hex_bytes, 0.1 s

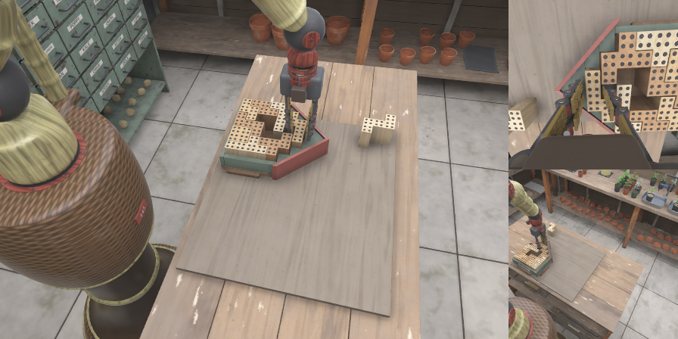R 75 692 674, 1 100 0, -97 1 25, 36. Base. Camera 1646, -5 78 62, 100 6 0

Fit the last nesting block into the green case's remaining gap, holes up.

8027FC7D5800800800BB0800800800
